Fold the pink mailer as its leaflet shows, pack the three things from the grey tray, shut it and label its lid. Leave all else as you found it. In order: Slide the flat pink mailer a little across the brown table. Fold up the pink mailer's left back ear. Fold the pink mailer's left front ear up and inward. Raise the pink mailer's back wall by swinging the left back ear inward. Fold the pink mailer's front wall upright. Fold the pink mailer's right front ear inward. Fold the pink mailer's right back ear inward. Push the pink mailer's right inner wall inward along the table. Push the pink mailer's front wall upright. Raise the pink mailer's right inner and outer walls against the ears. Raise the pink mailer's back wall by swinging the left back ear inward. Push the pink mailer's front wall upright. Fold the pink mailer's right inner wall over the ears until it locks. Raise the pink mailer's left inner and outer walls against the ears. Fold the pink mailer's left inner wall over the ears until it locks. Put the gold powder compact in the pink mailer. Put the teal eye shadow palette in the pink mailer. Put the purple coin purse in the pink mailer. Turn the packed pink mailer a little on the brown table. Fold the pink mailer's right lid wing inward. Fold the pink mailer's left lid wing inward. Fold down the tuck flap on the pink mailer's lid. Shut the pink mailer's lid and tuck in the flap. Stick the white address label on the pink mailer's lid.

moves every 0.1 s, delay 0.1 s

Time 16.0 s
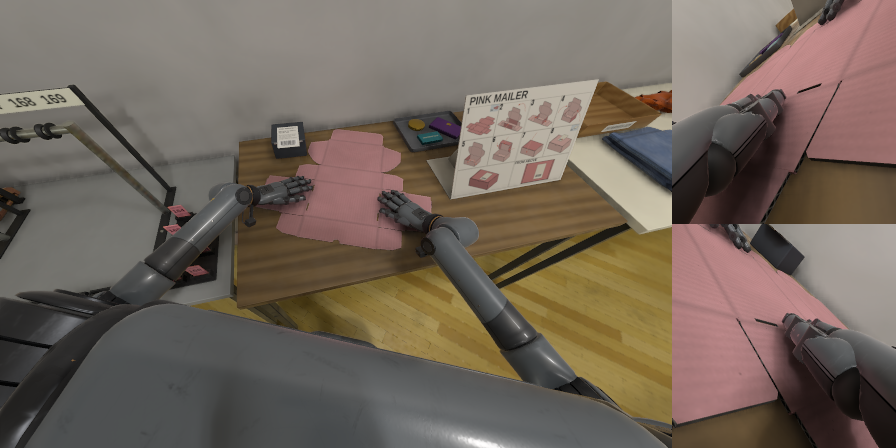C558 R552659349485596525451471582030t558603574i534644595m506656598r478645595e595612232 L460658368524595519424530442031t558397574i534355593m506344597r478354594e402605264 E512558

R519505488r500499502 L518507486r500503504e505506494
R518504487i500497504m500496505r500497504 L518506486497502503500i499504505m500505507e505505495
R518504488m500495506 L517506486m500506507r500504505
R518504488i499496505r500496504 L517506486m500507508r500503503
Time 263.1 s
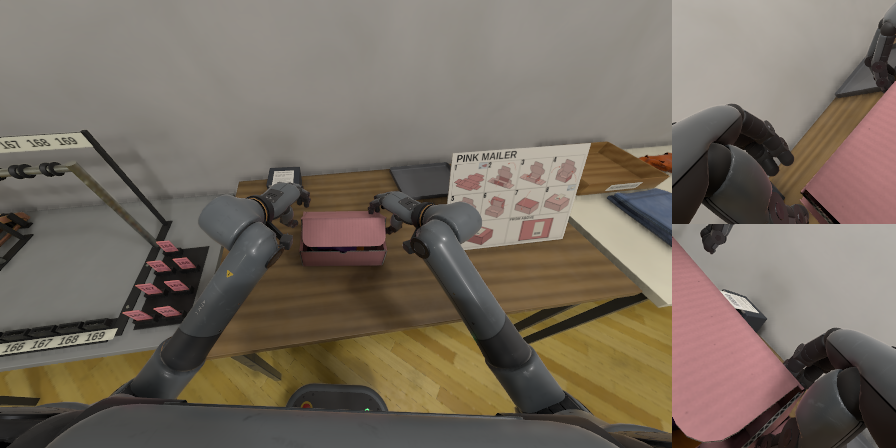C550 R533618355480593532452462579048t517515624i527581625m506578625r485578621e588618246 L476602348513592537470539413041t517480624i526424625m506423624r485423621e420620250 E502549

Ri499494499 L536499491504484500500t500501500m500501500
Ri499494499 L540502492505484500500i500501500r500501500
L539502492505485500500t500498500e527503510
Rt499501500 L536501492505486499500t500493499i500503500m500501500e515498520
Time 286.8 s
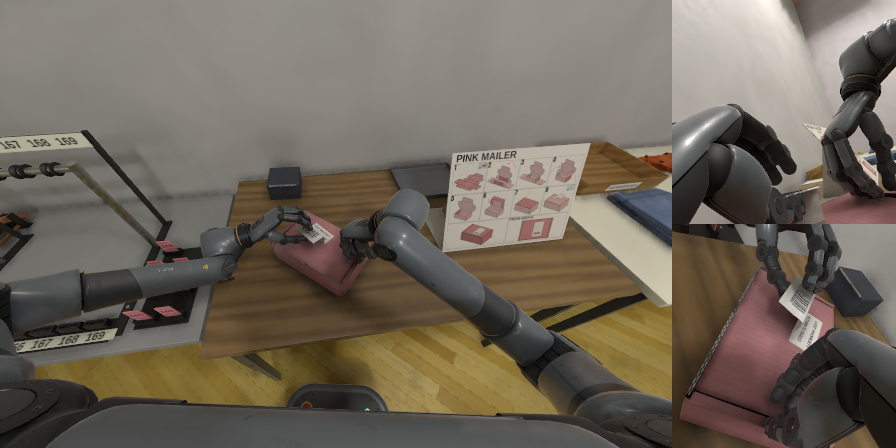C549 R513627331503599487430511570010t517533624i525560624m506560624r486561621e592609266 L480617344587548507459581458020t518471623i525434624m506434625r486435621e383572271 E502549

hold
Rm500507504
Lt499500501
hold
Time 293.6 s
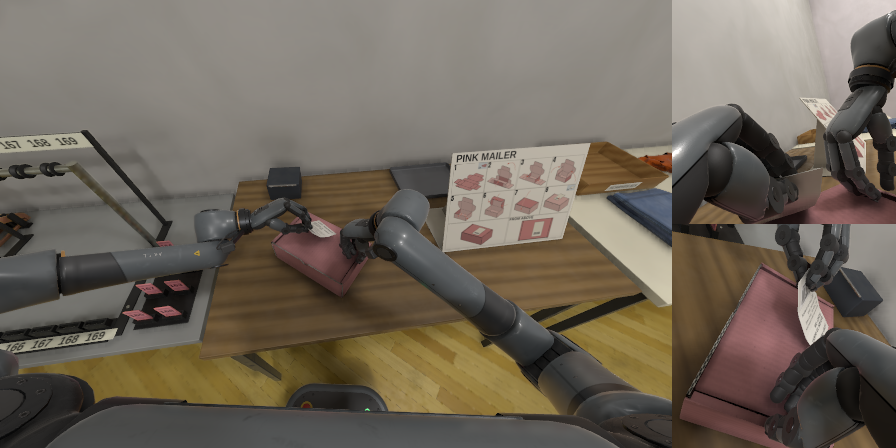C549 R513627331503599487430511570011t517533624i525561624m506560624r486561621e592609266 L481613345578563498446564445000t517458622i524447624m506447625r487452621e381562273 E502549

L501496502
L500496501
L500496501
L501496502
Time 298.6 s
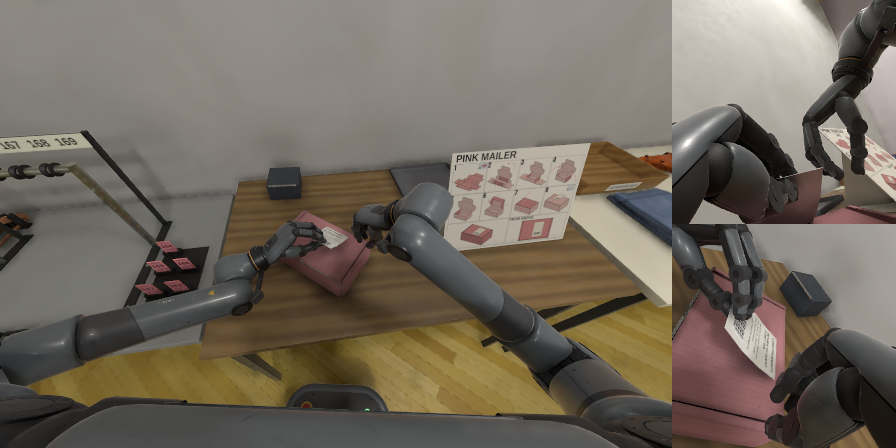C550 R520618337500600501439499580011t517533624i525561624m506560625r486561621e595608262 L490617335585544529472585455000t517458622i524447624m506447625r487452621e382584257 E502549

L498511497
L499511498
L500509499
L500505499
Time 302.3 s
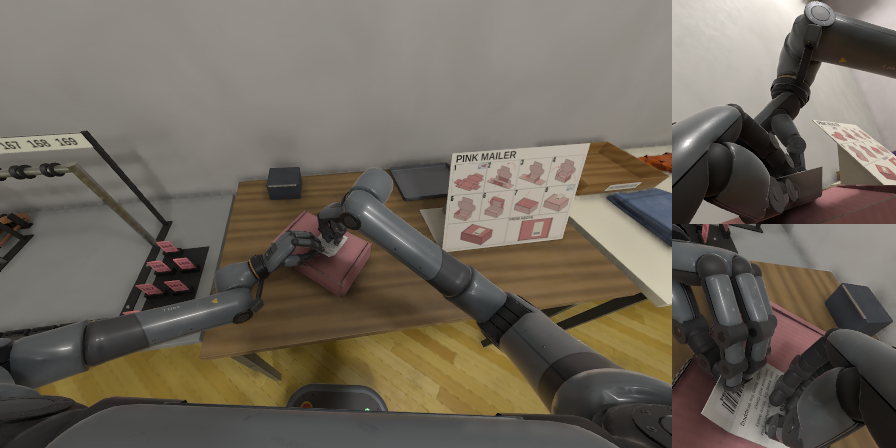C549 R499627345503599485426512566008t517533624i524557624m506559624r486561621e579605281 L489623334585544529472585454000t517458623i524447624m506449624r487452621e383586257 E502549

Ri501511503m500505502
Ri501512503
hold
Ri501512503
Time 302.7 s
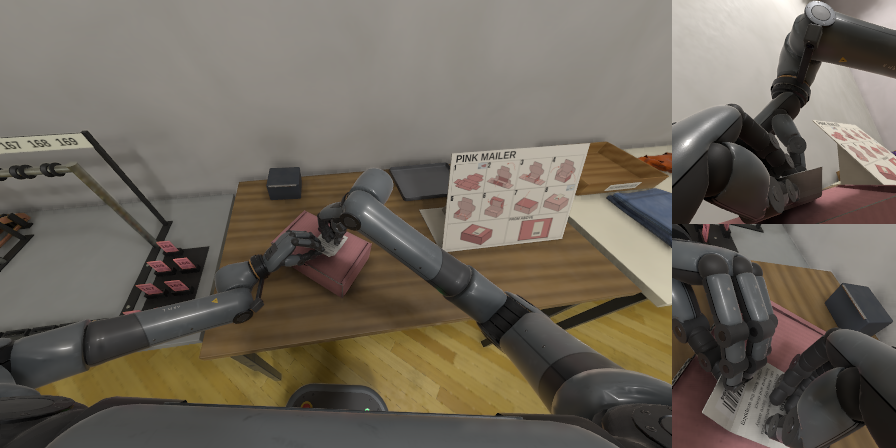C549 R499627345503599485426512566009t517533624i524558624m506560624r486561621e579605281 L489623334585544529472585455000t517458623i524447624m506449624r487452621e383586257 E502549

Ri501513503m500505503
Lt504474487i499517491m500511493
Ri501514503 Lt502487495i499508497m500506497
R501510500 L500499500t500501500i500499500m500500501
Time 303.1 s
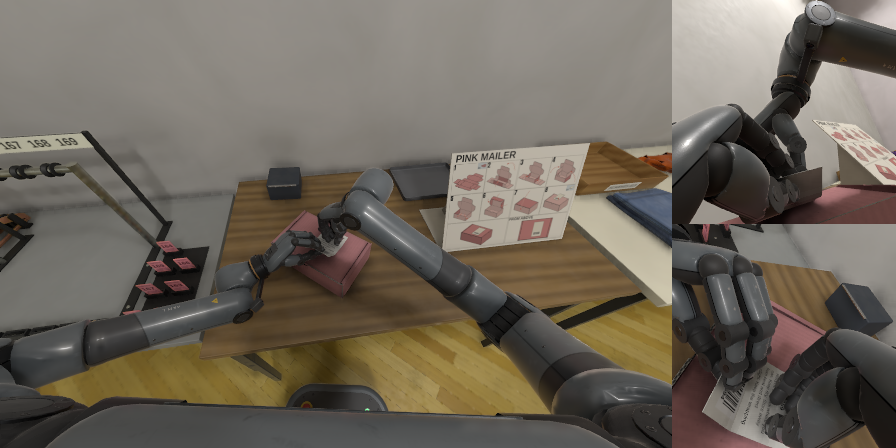C549 R499627345503599485426512566009t517533624i525558624m506560624r486561621e579605281 L489623334585544529472585454000t517458623i524447624m506449624r487452621e383586257 E502549

Ri501514503 Lm500499500r500499500
Lt500501500i500498500m500498500r500498500
Ri501513503 Lt501500499i500497500m500497499r500497500
Lt502501499i500496500m500496500r500496500
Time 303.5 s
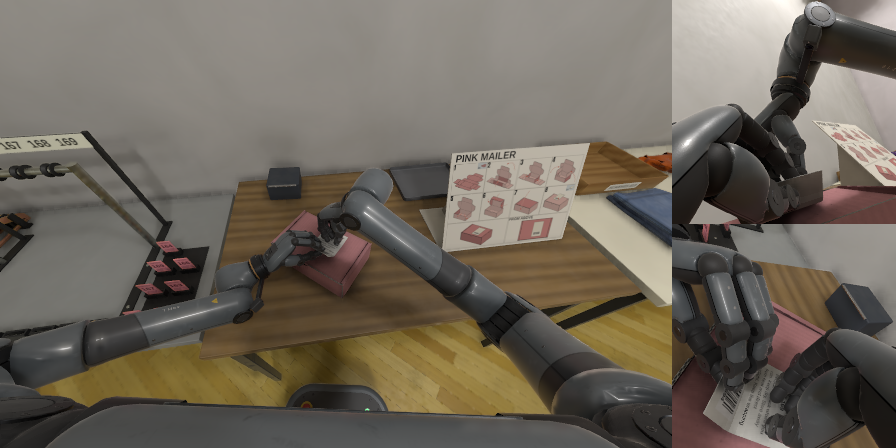C549 R499627345503599486426512566010t517533624i525561625m506560624r486561621e579605281 L489623334585544529472585455000t515463624i524445624m506448624r487451621e383586257 E502549

Rm500506503 Lt502507499i501490500m500489500r499490500
Lt503509500i501491501m500489501r499485501
Ri501511502 Lt503509500i501494501r499488500
Lm500496500r499492500
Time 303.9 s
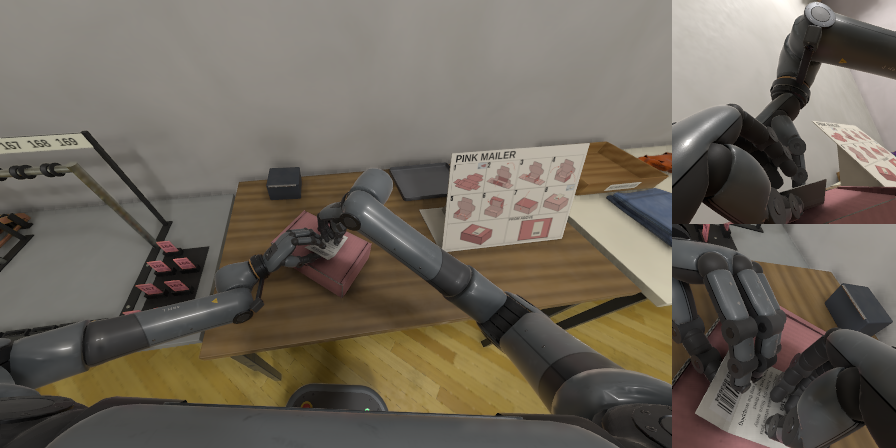C549 R499627345503599486426512566011t517533624i525562625m506560624r486561621e579605281 L489623334585543529472585455019t516472623i525436624m506437625r486439621e383586257 E502549

Ri501510502m500506504
Rm500507504 Lr500499500
L499501501t502499500
Lt502498500
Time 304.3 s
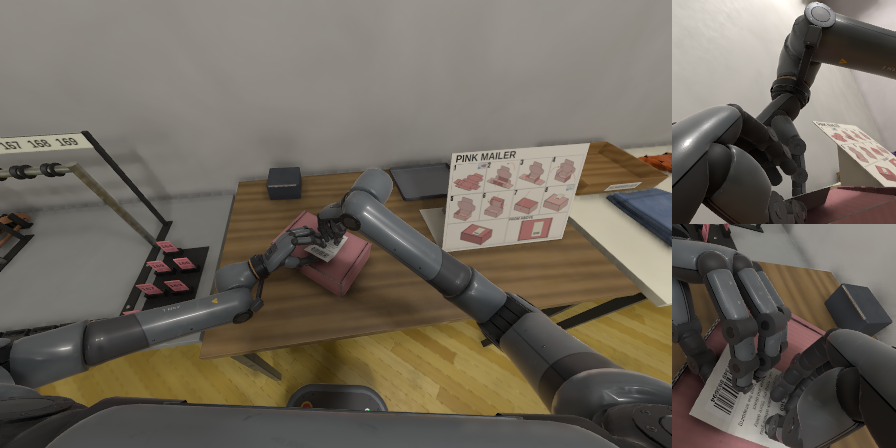C549 R499627345503599486426512566011t517533624i525562625m506559624r486561621e579605281 L489623334585543529472585455024t517476623i525435625m506435624r486434621e383586257 E502549

Ri501509502 Lt502497500
Ri501508501m500508504 L499501500t502497500
L499500500t502497500
Ri501507501 L499499500
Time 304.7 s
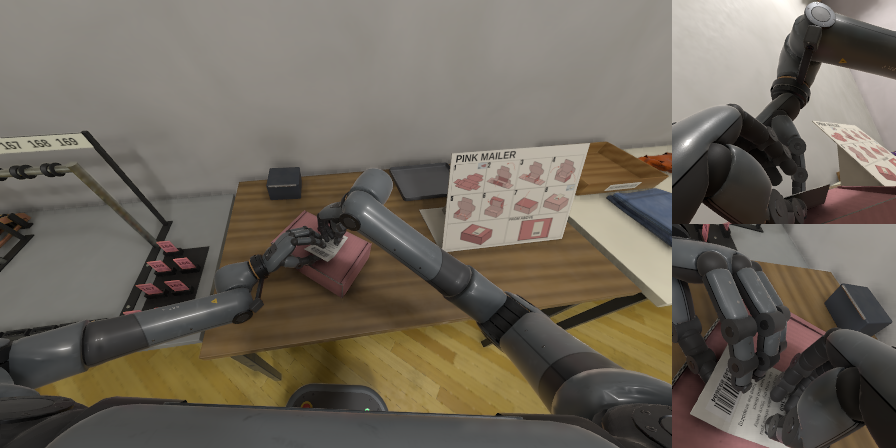C549 R499627345503599486426512566011t517533624i525562625m506559624r486561621e579605281 L489623334585543529472585455023t517474624i525435625m506435624r486434621e383586257 E502549

R502510499m500509504 Lt501497500
Ri500505501 L499500499i500499500
L499500499t501497499
Ri500504501
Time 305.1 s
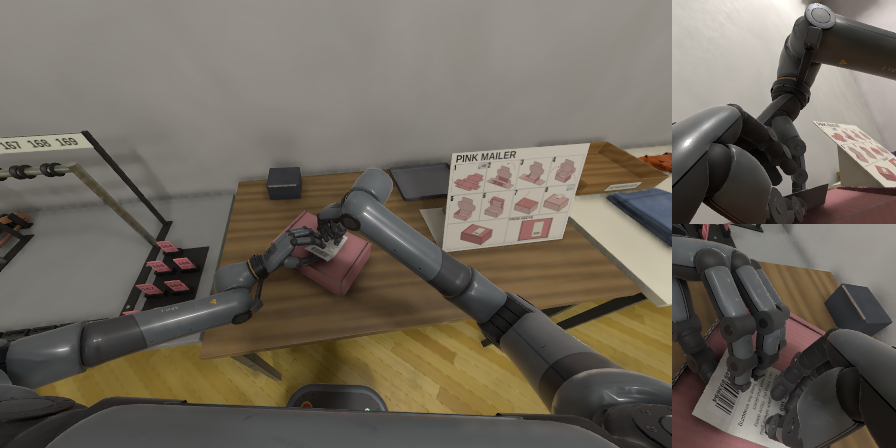C549 R499627345504599486426512566011t517533624i525563625m506559624r486561621e579605281 L489623333585544529472585455022t517473624i525435625m506435624r486434621e382585256 E502549

Ri500503501m500510504 Lt501497499
hold
Ri500502501
L498500499
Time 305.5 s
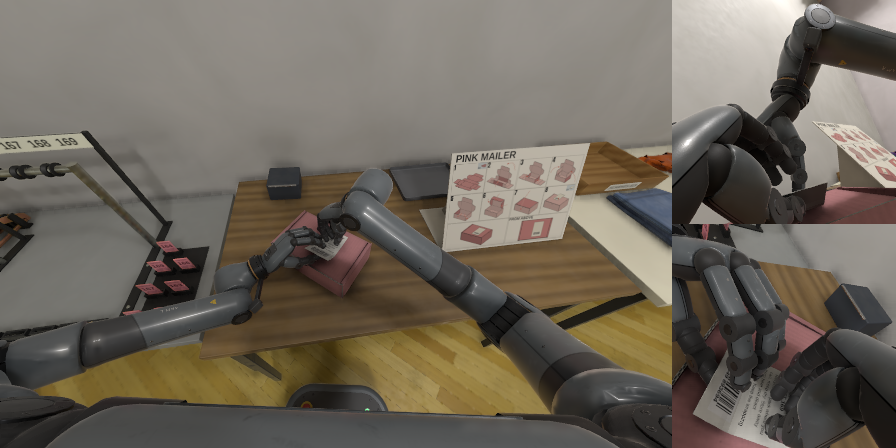C549 R499627345503599486426512566011t517533624i525563625m506559624r486561621e579605281 L489623333585543529472585455021t517472623i525434625m506435624r486434621e382585256 E502549

Ri500501501m500511504 L497500498t500500501
Ri500500501 L497500498t499501501
L497500498
Ri500499500 L497501497t499501500
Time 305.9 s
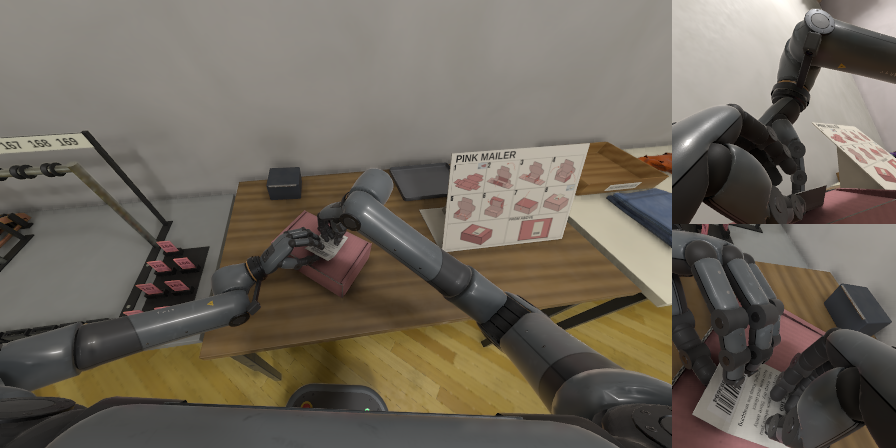C549 R499627345503599486426512566012t517533624i525563626m506560625r486561621e579605281 L488622332585543529472585455020t517471624i525434625m506435624r486434621e382584256 E502549

L498501497
Ri500499499 L498500497
L497499497
Ri500498499 L497500497
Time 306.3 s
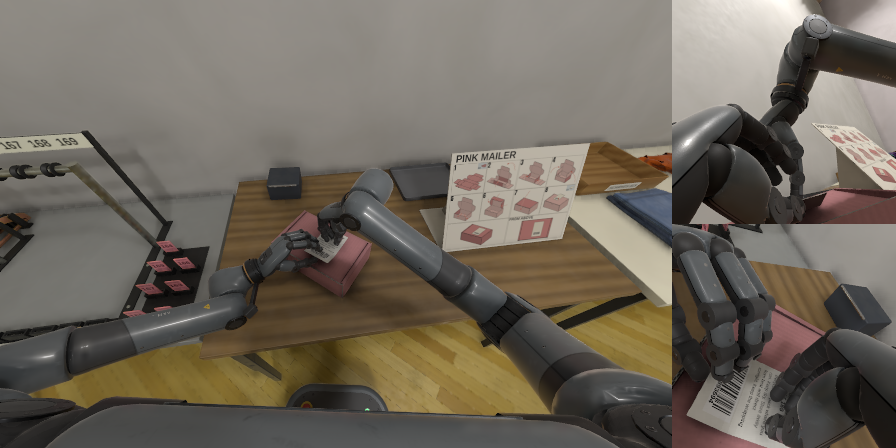C549 R499627345503599486426512566011t517533624i525562625m506560624r486561621e579605281 L487622330585543529472585455021t517472624i525434625m506435624r486434621e381583254 E502549

R502510499 L498500497
L498500497
Ri500498500m500511505 L497500497
hold
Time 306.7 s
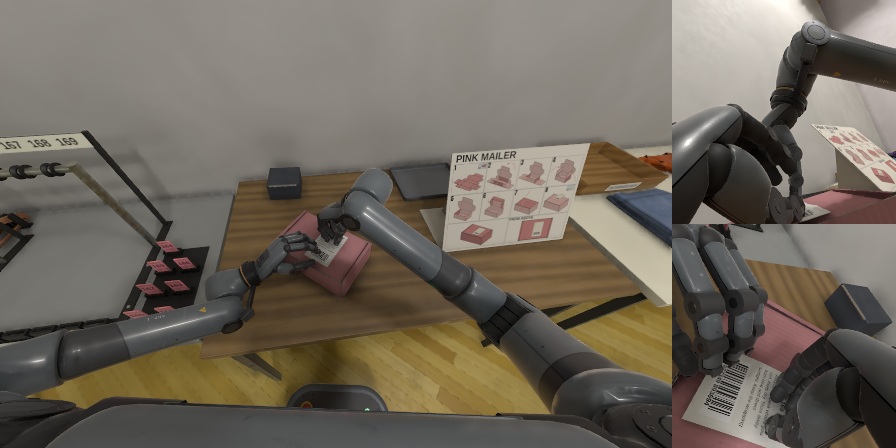C549 R499627345504599486426512566011t517533624i525561625m506560624r486561621e579605281 L486622328585544529472585455021t517472624i525434625m506435624r486434621e380582253 E502549

R502510499
hold
L500501501
hold
Rm500512506
Ri500501500
L500501502
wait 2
L499499501
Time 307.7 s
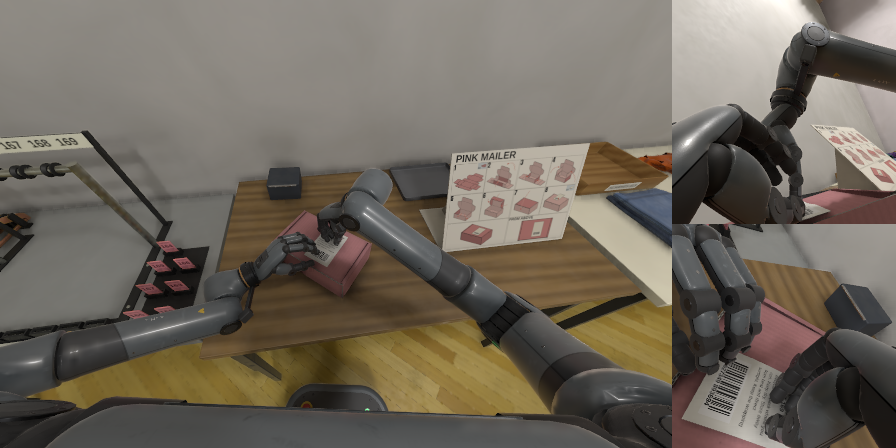C549 R498627345504599486426512566010t517533624i525560625m506560624r486561621e579605281 L485622328585544529472585455021t517472624i525434625m506435624r486434621e380581252 E502549

L494491499
R502509498m500513506 L487483499
R501502496 L478480505
R498495493 L471479514t500502500i500498500m500497500r500497500
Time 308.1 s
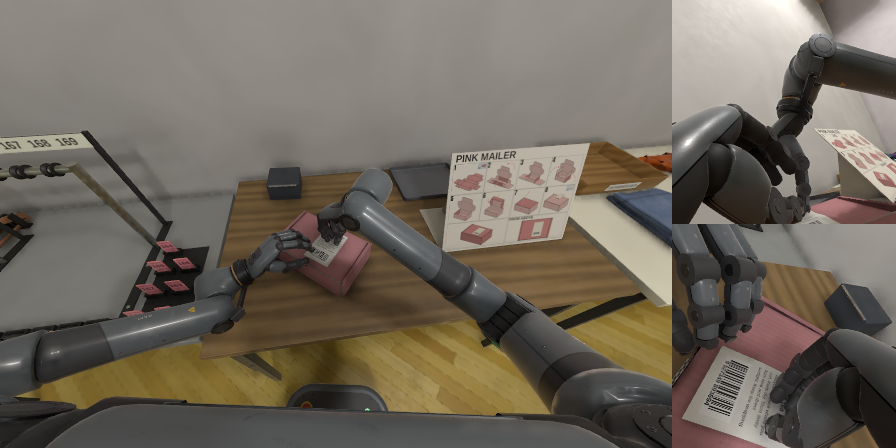C549 R499627345504599486426512566011t517533624i525560625m506561625r486561621e579605281 L481617327585544529472585455021t517472624i525434625m506435624r486434621e378577251 E502549

R491496485 L467480521t500508500i501492500m500492500r499492500
R487500480m500506502 L466482524t500513500i501488500m500487500r499489500
R491508485m500501500 L465482524r499490500
R497513494m500498499 L466483524
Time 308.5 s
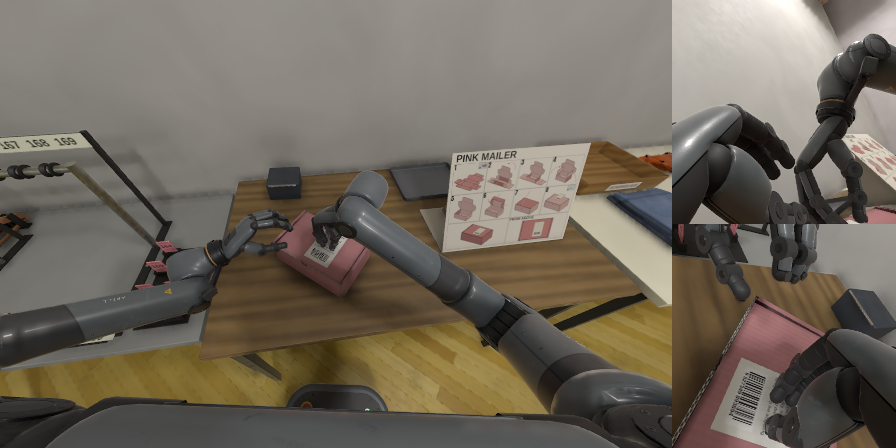C550 R495625339504599485426513566015t517533624i525560625m506570629r486561621e579606280 L467608336585544528472585455039t517481624i526425625m506425624r485426621e375566251 E502549

R501513498m500498500 L470485523
R502512498m500497500 L475487519
Rm500496500 L485493511
Rm500496500
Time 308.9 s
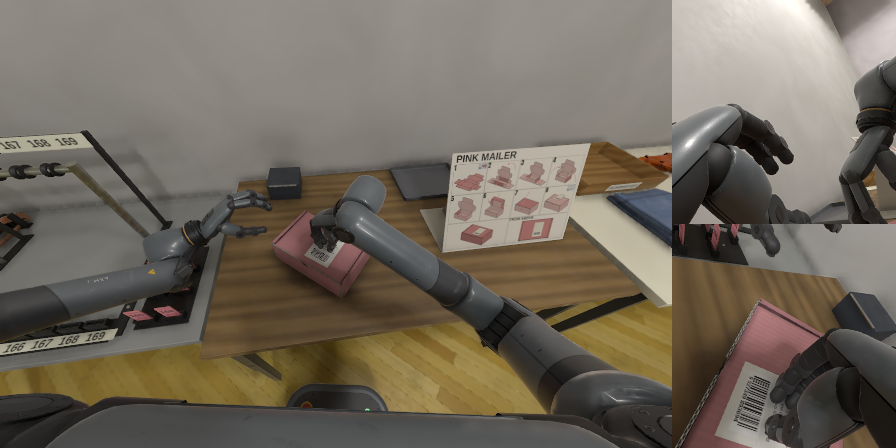C550 R494626339503599487426511566013t517533624i525560625m506565626r486561621e579607279 L455602344585544528472585455047t516485624i526422625m506421624r485422621e375560253 E502549

Rm500497500
hold
Rm500500501
L500500501
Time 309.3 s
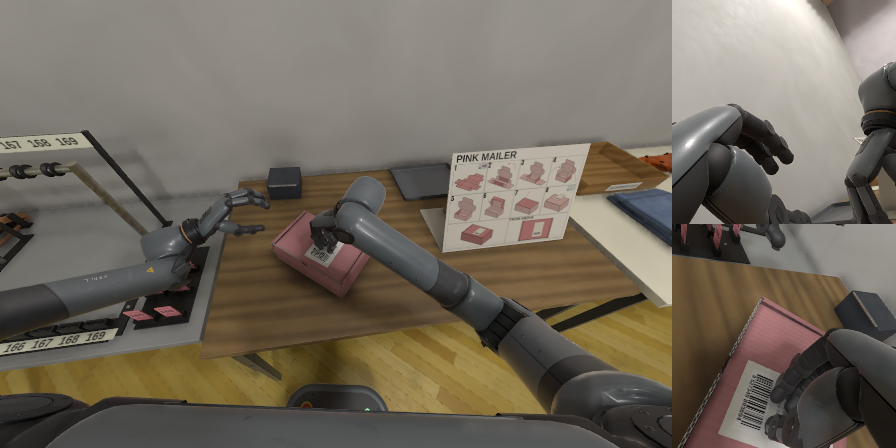C549 R494627339504599486426512566010t517533624i525560625m506560624r486561621e579607279 L455602345585543529472585455047t516485624i526422625m506421624r485422621e375559253 E502549

R503505498
R501498496
R498491492
R491493483
R486500477m500500499
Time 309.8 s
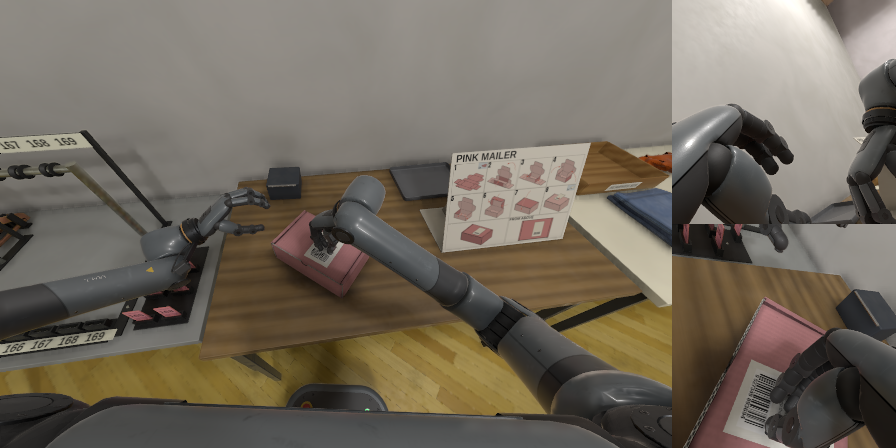C550 R494626337504599485426513566011t517533624i525560625m506561626r486561621e578607279 L454602345585544529472585455047t516485624i526422625m506421624r485422621e374559253 E502549

R489509482 L500500499
R496514494
R500511500
hold
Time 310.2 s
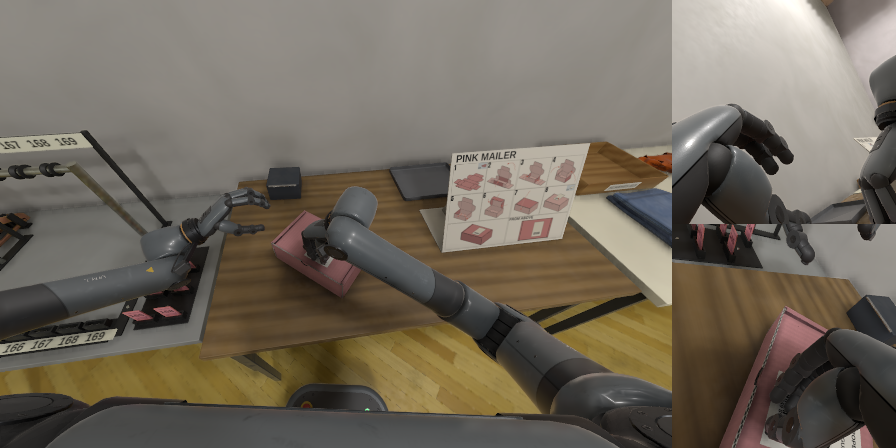C549 R490628331504599485426513566010t517533624i525560625m506559623r486561621e577609277 L455602345585543529472585455047t516485624i526422625m506421624r485422621e375559253 E502549

Rr500500501
Rm500503502
hold
Rm500504503
Ri500502501r500501501
Rm500505503
R502505500
R502497500m500506503
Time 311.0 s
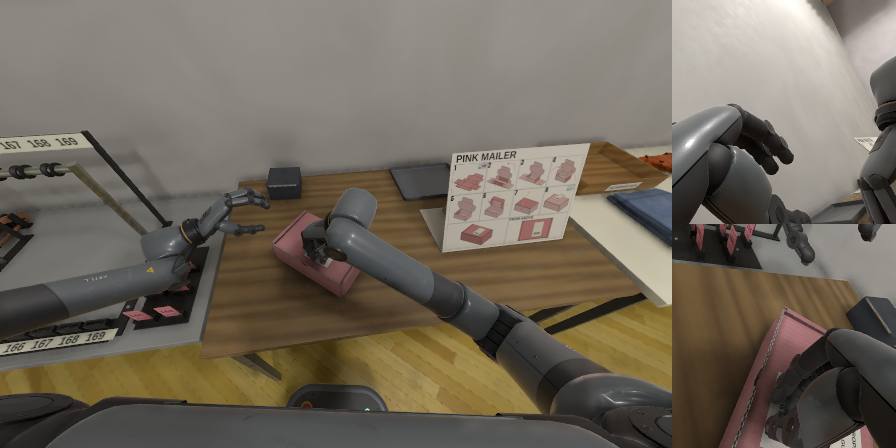C549 R489628331504599486426513566009t517533624i525559625m506558624r486560621e577609277 L455602345585543529472585455047t516485624i526422625m506421624r485422621e374559253 E502549

R503487500t500498500i500505500m500509503r500504501
R512478502501502500500t500492500i501508500m500514502r499508500
R522474504503503501500t500487500i501512500m500512499r499509499
R533476505505504501500t500484500i501515500m500512498r499513499
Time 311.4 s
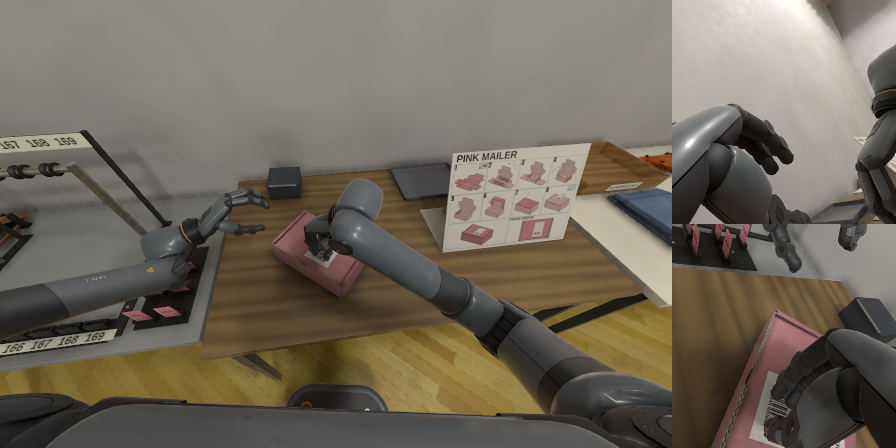C550 R493621331504599486427512568022t517529624i525566625m506570627r486565622e578608278 L455602345585543529472585455047t516485624i526422625m506421624r485422621e375559253 E502549

R541477507506505501500m500507498r499511500
R543478508506506501500r499509500
R542479508506506501500
R538481507505505501500
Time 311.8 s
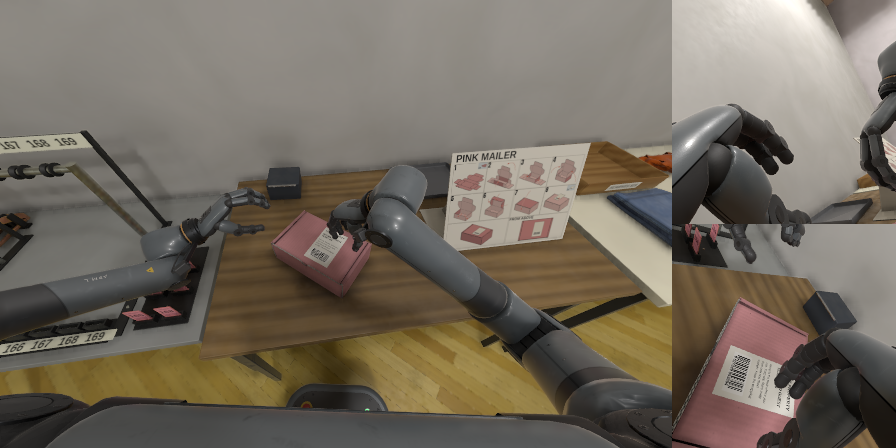C550 R510611334501600495433505574046t517516624i526578625m506578625r485578621e588606274 L454602345585544529472585455047t516485624i526422625m506421624r485422621e374559253 E502549

R532483505504504501500
R519490503503503500500
R507497501
hold
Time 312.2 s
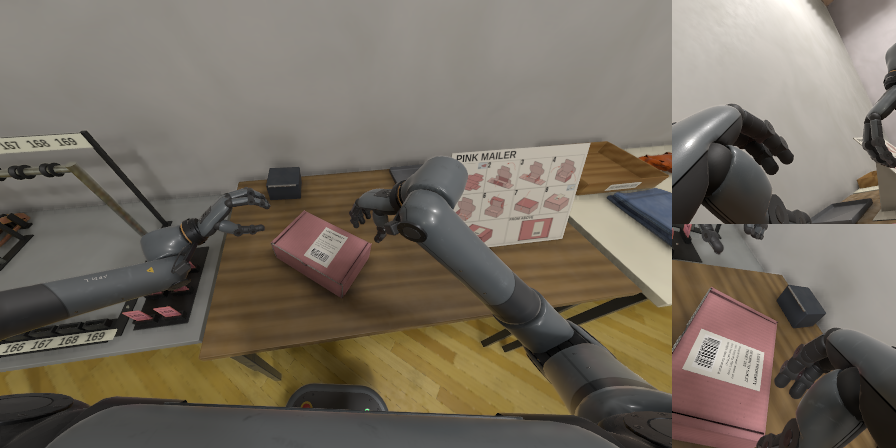C550 R521606336500600500437499577047t517515624i526579625m506579625r485579621e595605269 L454602345585544529472585455047t516485624i526422625m506421624r485422621e374559253 E502549

hold
hold
hold
hold
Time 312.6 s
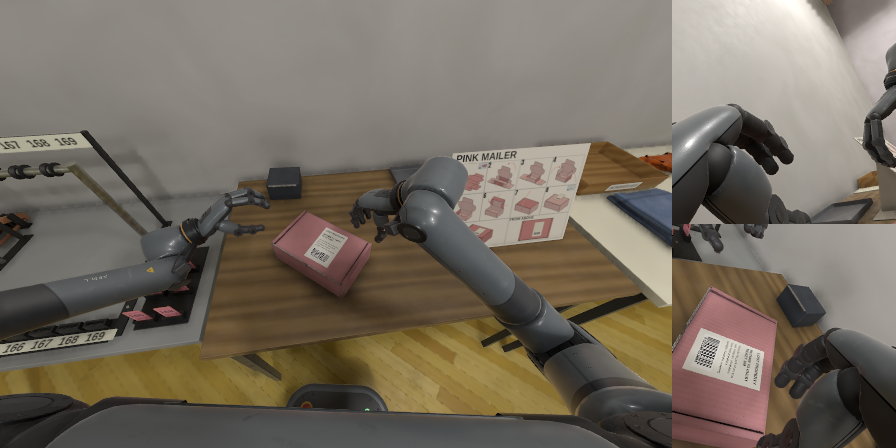C550 R521606336500600500437500577047t517515624i526579625m506579625r485579621e595605269 L455602345585544529472585455047t516485624i526422625m506421624r485422621e374559253 E502549

hold
hold
hold
hold
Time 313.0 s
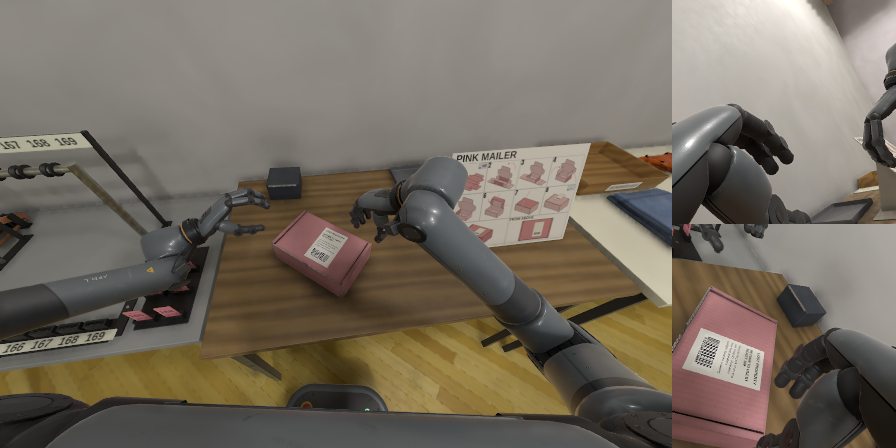C550 R521606336500600500437500577047t517515624i526579625m506579625r485579621e595605269 L455602345585544529472585455047t516485624i526422625m506421624r485422621e374559253 E502549

hold
hold
hold
hold
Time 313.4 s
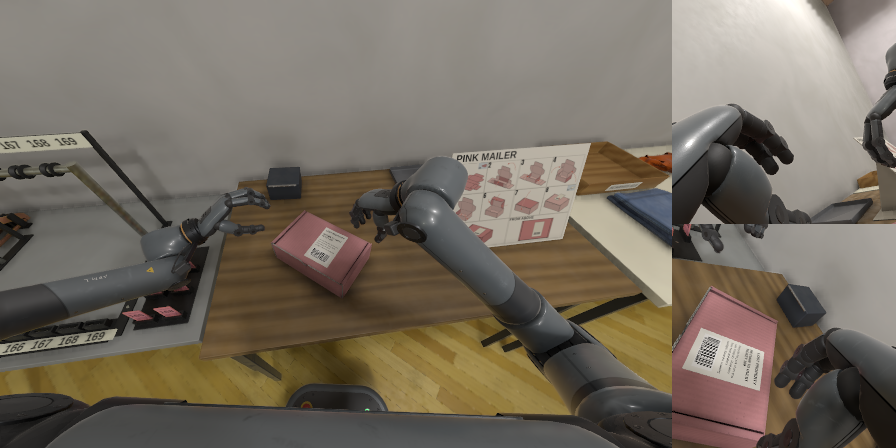C550 R521606336500600500437500577047t517515624i526579625m506579625r485579621e595605269 L454602345585544529472585455047t516485624i526422625m506421624r485422621e374559253 E502549

done
